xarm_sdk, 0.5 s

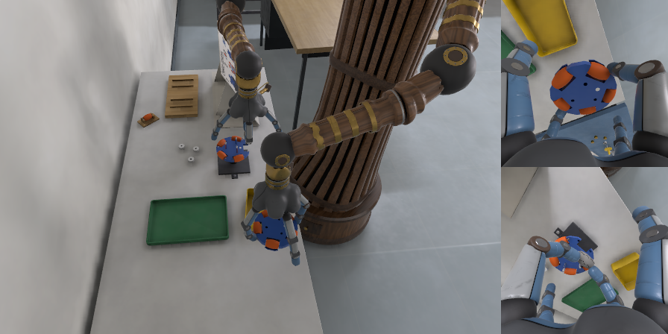R 599 -81 141, 0 0 -100, 65 76 0, 29, tips 0 -24 162, 117 0 176, 0 25 162, -116 0 176. L 821 245 147, 5 11 -99, -92 39 -1, 115, tips 0 68 179, 115 0 177, 0 -67 178, -116 0 177. Base. Camera 1257 544 991, -49 -45 -75, -69 72 2
right.set_servo_cartesian([599.4, -81.3, 141.4, 179.9, 0.2, 139.3])
right.set_gripper_position(128)
right.move_thumb(0.0, -24.2, 162.2)
right.move_index(116.9, -0.2, 176.1)
right.move_middle(-0.3, 24.8, 162.0)
right.move_ring(-116.5, 0.4, 176.3)
left.set_servo_cartesian([820.7, 244.6, 147.0, -179.6, 6.9, -112.6])
left.set_gripper_position(501)
left.move_thumb(0.0, 67.6, 178.7)
left.move_index(114.9, 0.0, 176.8)
left.move_middle(0.4, -67.2, 178.4)
left.move_ring(-116.2, 0.0, 177.3)
base.move(0.0, 0.0, 0.0)

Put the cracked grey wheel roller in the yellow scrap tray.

right.set_servo_cartesian([599.7, -81.5, 148.2, 180.1, 0.1, 139.4])
right.set_gripper_position(64)
right.move_thumb(0.0, -5.2, 147.0)
right.move_index(116.0, -0.2, 176.6)
right.move_middle(-0.3, -4.7, 138.2)
right.move_ring(-116.1, 0.4, 176.7)
left.set_servo_cartesian([820.5, 244.6, 148.2, -179.6, 6.9, -112.6])
left.set_gripper_position(435)
left.move_thumb(0.0, 29.4, 167.6)
left.move_index(115.0, 0.0, 176.7)
left.move_middle(0.0, -13.2, 158.4)
left.move_ring(-116.5, 0.0, 176.6)
base.move(0.6, 0.6, 0.1)
